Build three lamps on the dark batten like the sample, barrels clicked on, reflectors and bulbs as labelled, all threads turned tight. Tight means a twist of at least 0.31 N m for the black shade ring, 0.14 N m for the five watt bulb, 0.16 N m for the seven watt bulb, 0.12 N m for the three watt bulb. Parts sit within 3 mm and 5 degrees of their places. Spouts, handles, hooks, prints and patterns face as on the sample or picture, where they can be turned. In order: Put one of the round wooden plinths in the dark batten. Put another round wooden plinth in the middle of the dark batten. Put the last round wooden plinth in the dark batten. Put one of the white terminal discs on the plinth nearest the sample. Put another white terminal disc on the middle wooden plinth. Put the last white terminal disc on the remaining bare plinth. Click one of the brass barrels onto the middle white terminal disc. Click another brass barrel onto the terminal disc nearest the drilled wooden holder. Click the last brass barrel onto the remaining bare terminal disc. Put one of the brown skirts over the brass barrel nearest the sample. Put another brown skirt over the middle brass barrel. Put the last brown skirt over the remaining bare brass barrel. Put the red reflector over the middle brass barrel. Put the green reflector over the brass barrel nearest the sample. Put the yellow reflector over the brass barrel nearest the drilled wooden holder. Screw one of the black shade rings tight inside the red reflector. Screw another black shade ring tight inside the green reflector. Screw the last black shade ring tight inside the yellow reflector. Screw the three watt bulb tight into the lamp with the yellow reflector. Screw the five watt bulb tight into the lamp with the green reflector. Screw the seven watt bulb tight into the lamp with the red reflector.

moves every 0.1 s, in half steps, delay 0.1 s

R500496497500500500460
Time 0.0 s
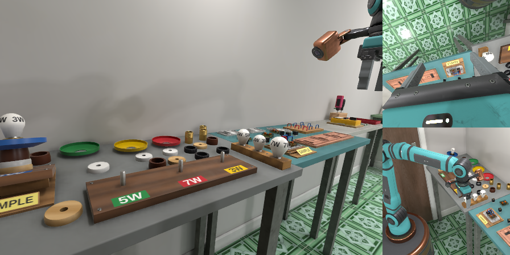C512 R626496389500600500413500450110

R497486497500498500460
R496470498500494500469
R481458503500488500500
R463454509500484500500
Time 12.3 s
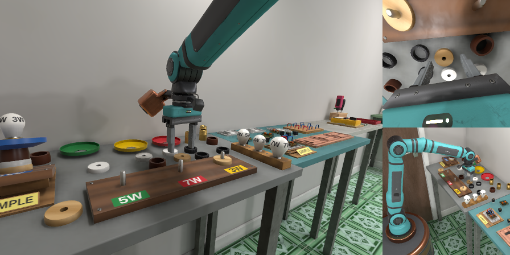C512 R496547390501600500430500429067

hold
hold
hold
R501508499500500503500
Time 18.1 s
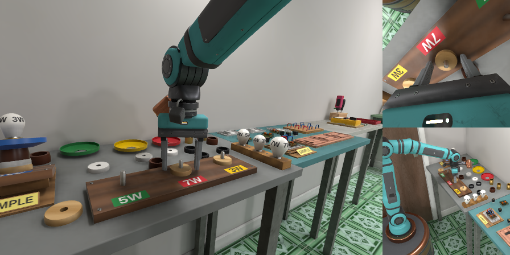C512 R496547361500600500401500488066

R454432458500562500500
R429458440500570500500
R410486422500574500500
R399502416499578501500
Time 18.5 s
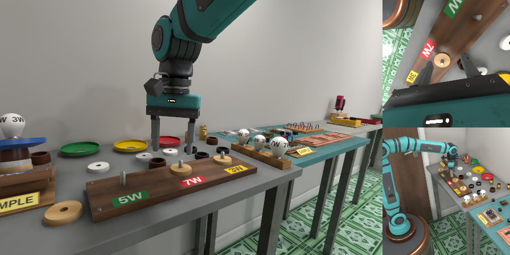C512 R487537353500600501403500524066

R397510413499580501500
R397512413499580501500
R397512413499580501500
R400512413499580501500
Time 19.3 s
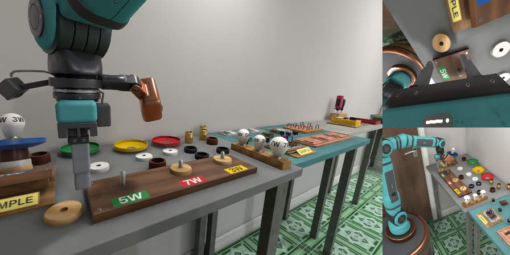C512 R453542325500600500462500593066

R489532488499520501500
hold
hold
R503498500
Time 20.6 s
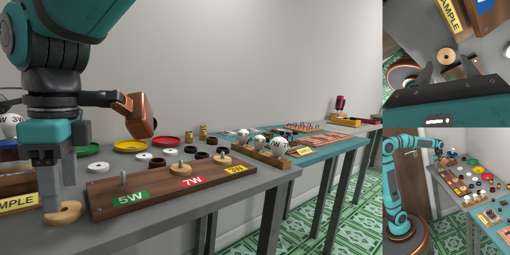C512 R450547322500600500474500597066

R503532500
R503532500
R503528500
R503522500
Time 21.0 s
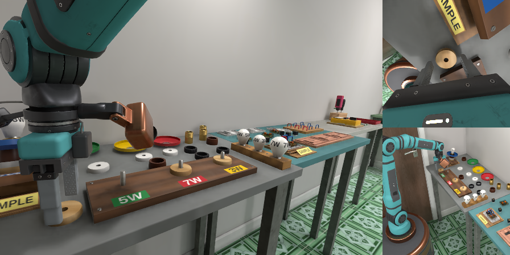C512 R450553323500600500475500597066

R501512499
R501504499
hold
R503498500500500500480
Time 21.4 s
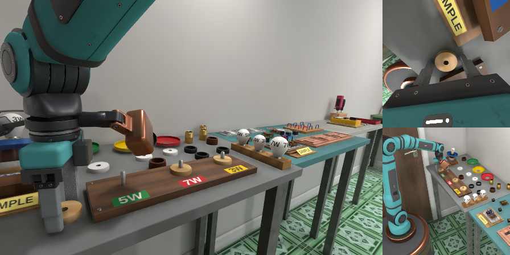C512 R450555323500600500475500597066

hold
hold
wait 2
R501496499501500501493
R501490499501500501504
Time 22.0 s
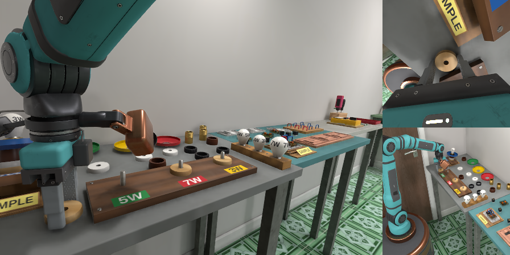C512 R450555323501600500475500597052

R501474499
R504454502
R514428512
R528412528
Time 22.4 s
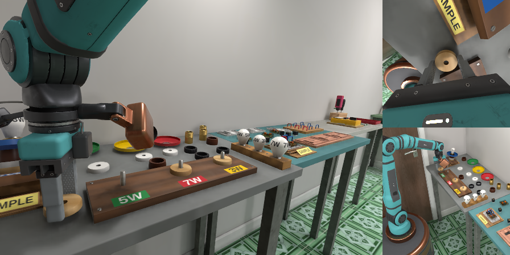C512 R451549323500600501475499597053

R551418554
R570438574
R578466583
R574486579
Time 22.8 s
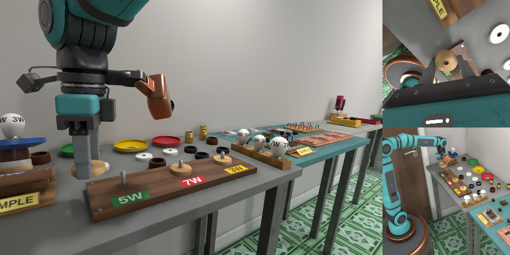C512 R461537334500600500475500597053

R554510556
R531526534
R513526515
R506514503
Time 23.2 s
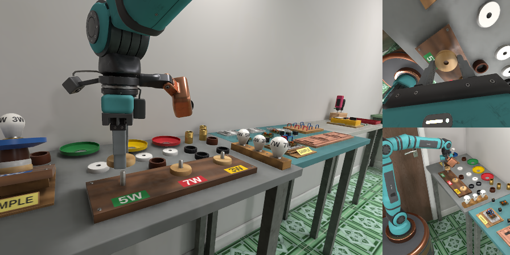C512 R468540342500600500475500597053

hold
hold
hold
R500506500
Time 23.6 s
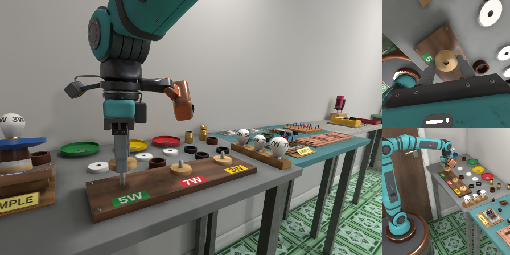C512 R468541342500600501475499597053

R500514500
R500522500497500500500
R501524499
R501530499
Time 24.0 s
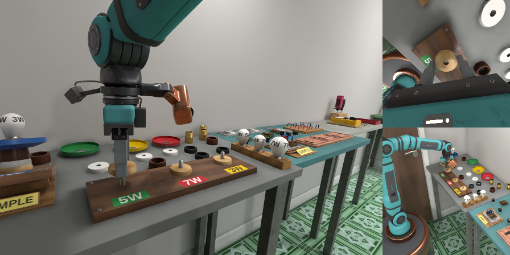C512 R468544342500600500475500597053

R501536499
R501536499
R501526499500500500514
R501512499
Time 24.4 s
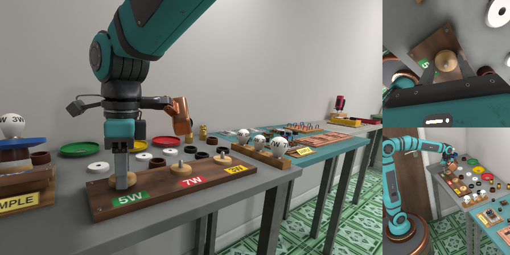C512 R468550342500600499475501597061

R501502499
hold
R501496499
R501480499
R501460501
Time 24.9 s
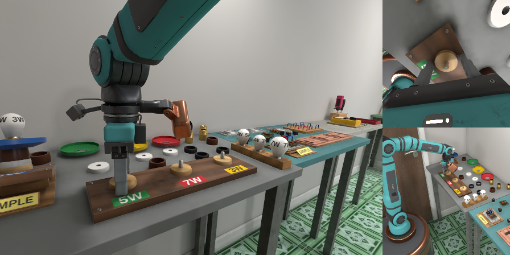C512 R468550342500600499475501597067

R494434508
R482422519
R458436540
R439464561500498500497
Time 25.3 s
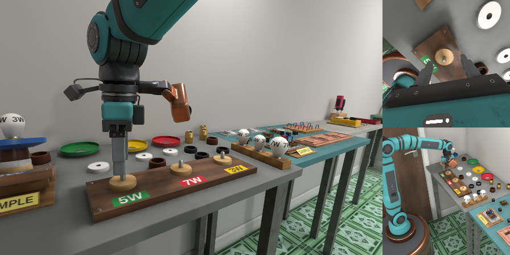C512 R465539345500600500475500597067

R421494580
R414514586
R417524584
R427532574
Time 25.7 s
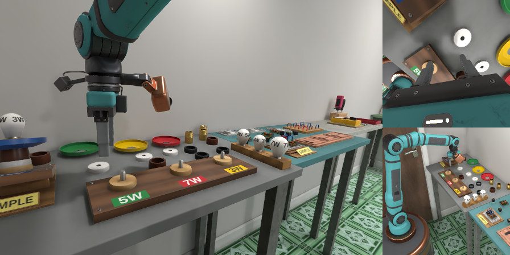C512 R450540360501600499474501597064

R449538551
R472542528
R490530509
hold
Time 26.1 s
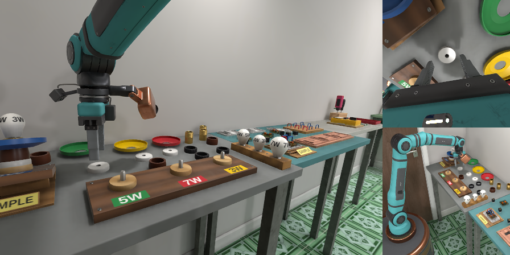C512 R443547367501600499474501597064

hold
hold
R504508499
R506520500
R506530500
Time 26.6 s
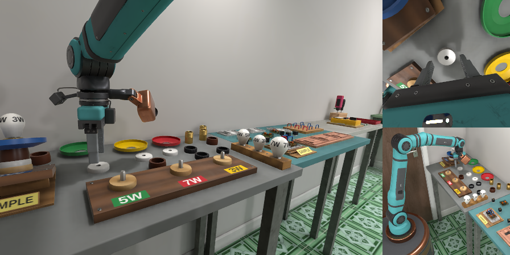C512 R443548367500600499474501597064

R504532502501500501500
R503526500
R503520500
R501510499
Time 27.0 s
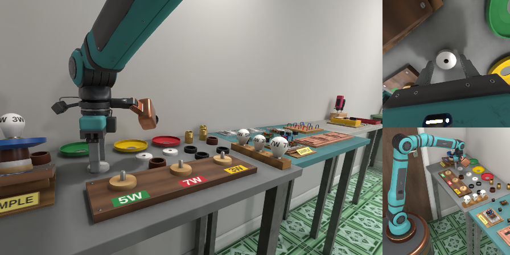C512 R444554367500600500474500597064

hold
R501498499
R503496500500500500480
hold
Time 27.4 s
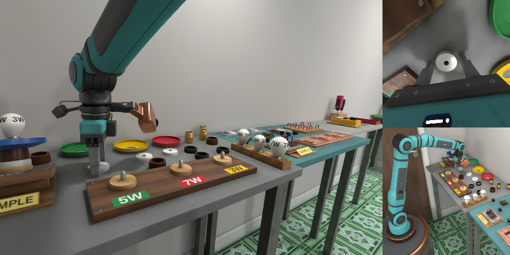C512 R444555367500600500474500597064

hold
hold
hold
R501494499
R501490499
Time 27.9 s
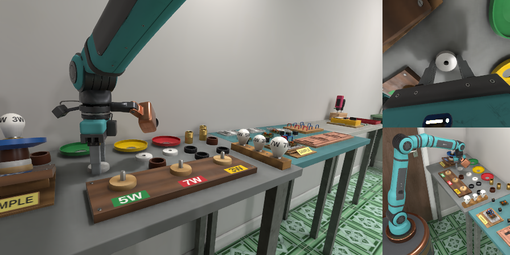C512 R444555367500600500474500597050

R501476499500494500500
R504460496500486500500
R513440488500474500500
R525430477500464500500
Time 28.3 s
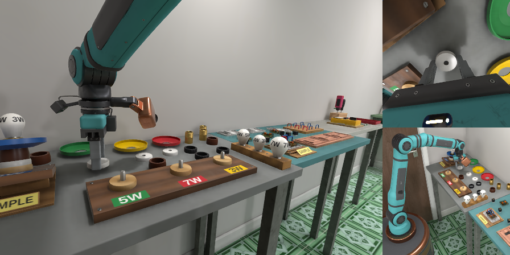C512 R444551367500600500469500595050

R539436462500458500500
R549448450500456500500
R558464442500456500500
R561470439500456500500
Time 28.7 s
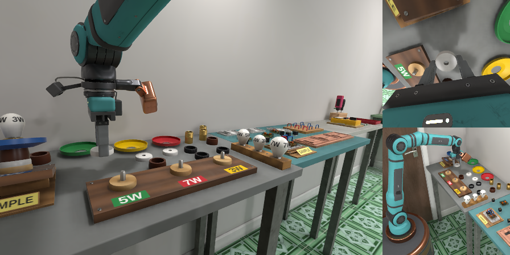C512 R452540359500600500444500583050

R563478438500456500500
R563480438500456500500
R561486439500458500500
R557494443500460500500
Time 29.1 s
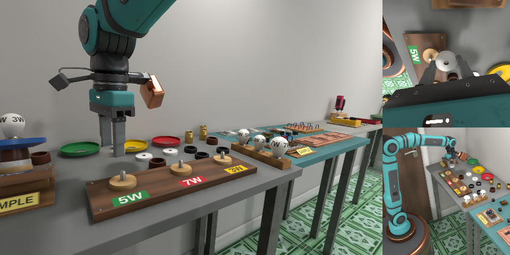C512 R462537348500600500424500565050

R543514458500468500500
R527528473500476500500
R512526489500486500500
hold
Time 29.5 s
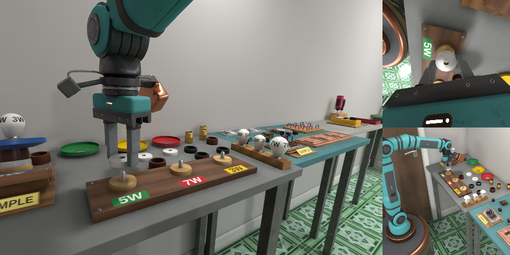C512 R468540342500600500414500551050

hold
hold
R501506499
R501516499
R501526499
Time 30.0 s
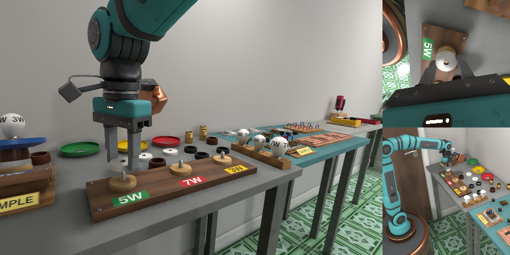C512 R468541342500600500414500550050

R501528499
R501528499
R501524499500500500514
hold
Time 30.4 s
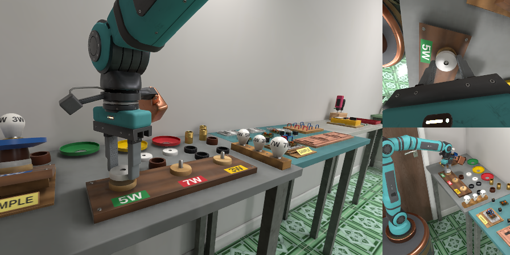C512 R468546342500600500414500550050

R501506499
hold
R503496500
R501480501
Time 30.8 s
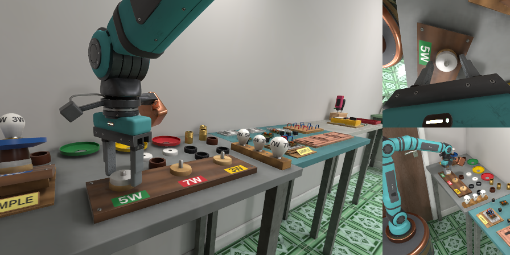C512 R468548342500600500414500550064

R501460501
R501434510500496500500
R502422526500494500500
R501436558500492500500
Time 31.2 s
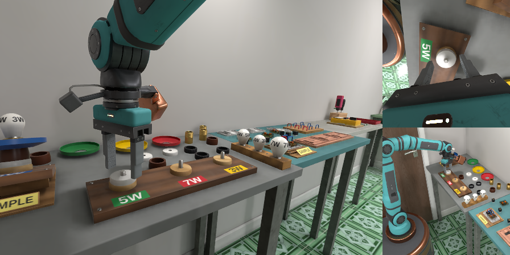C512 R468541343500600500413500549064

R501464588499494501500
R500496613499492501500
R500514625500492500500
R499520627501492499500
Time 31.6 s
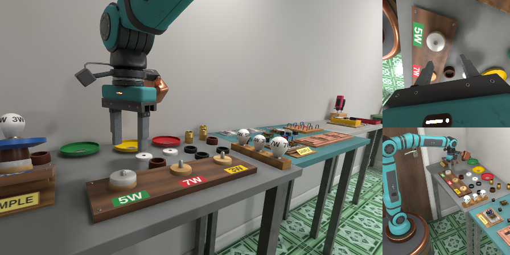C512 R468535359500600499411500545064

R499524627501492499500
R498528620500492500500
R499534606501492501500
R499540574501494501500
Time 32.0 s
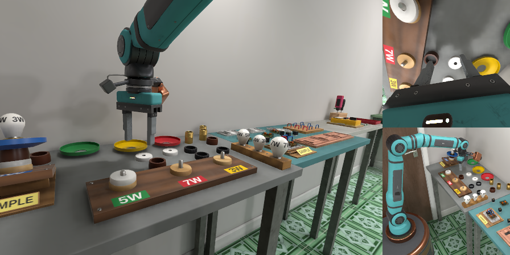C512 R467540381500600499409501541064

R502540541503496500500
R502530514
hold
hold
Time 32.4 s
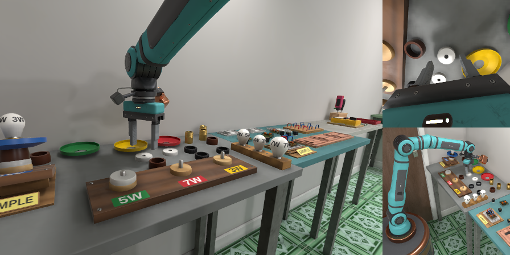C512 R467547388500600500408500538064

hold
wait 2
R500508497
R500520497
R500532497
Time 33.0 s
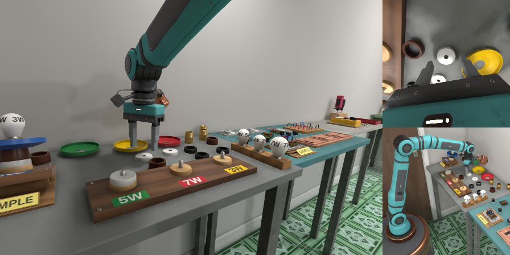C512 R467547388500600500408500539064

R501532499
R501528499
R501520499
R501512499
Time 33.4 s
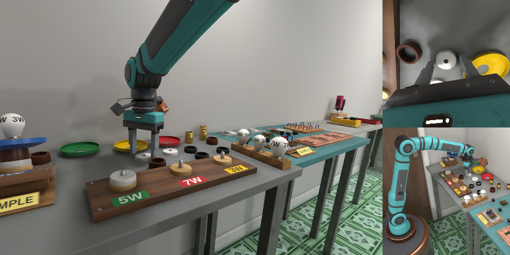C512 R467554388500600500408500539064

hold
hold
R501496499500500500480
hold
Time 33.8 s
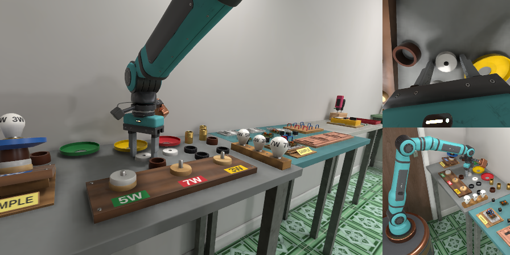C512 R467555388500600500408500539064

hold
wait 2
R501496499
R501490499
R501474499500498500500
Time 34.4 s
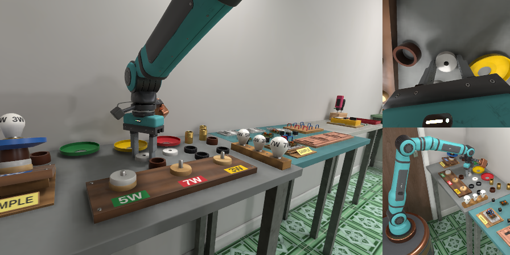C512 R467555388500600500408500539050

R506456495500494500500
R521434481500490500500
R540422464500486500500
R565428441500482500500
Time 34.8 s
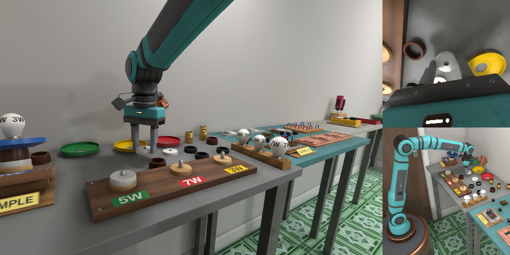C512 R470545386500600500406500534050

R583446422500480500500
R595462411499480501500
R596472410499480501500
R589480417500482500500
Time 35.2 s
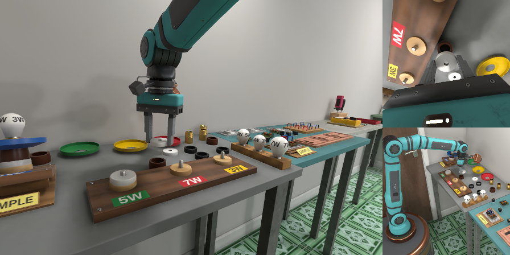C512 R483538373500600500403500524050

R577492427500484500500
R554512449499488499500
R531528469499492499500
R513528488
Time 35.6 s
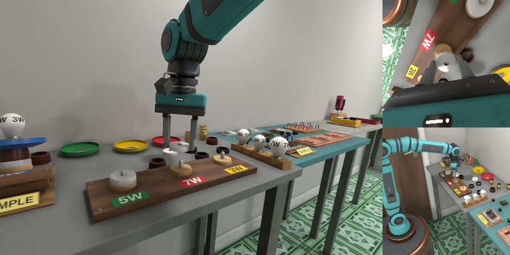C512 R496539361500600500401500514050

R504514496
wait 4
R500498497
hold
hold
R500506497
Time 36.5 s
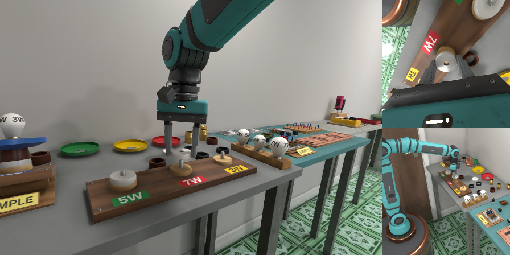C512 R496541361500600500401500514050

R500516497
R500526497
R499530499
R499528499
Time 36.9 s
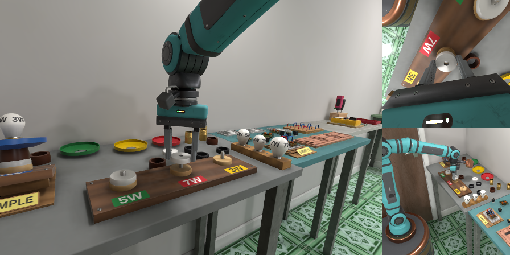C512 R496545361500600500401500514050

R500524497501498501514
R500514497
R501506499
hold
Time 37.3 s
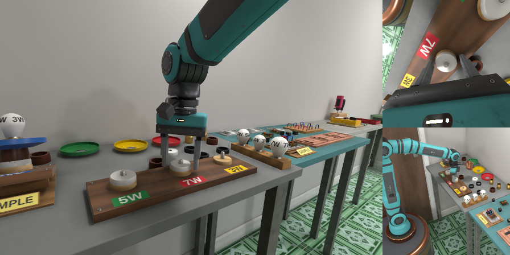C512 R496548360500600500401500513064

R500496500
R501480499
R500460500500498500500
R501440504500486500500
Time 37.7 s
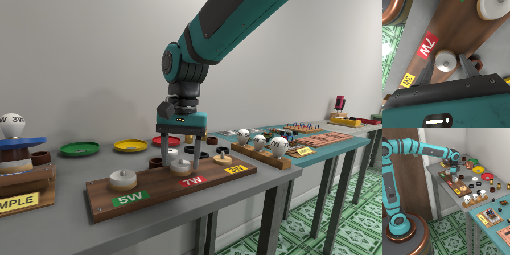C512 R496546361500600500401500513064

R498432513500472500500
R491438532500460500500
R486454550500456500500
R483478567500454500500
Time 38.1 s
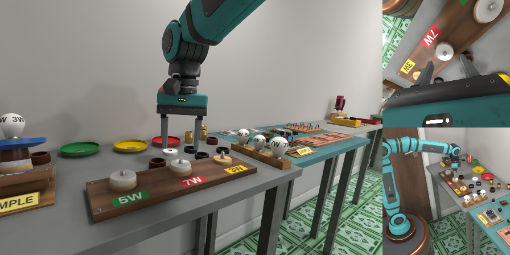C512 R495535365500600500400500492064

R482498573500454500500
R482508576500454500500
R482512576500454500500
R481514574501454499500
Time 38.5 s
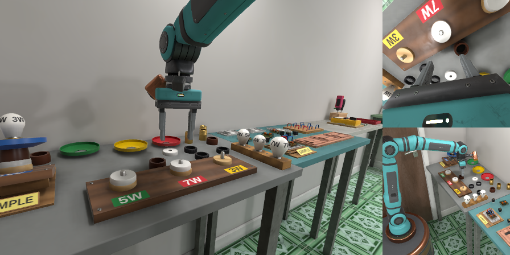C512 R491536379500600499407500465064

R481514574503454500500
R479514575501456501500
R482516576501456501500
R482520573500456500500
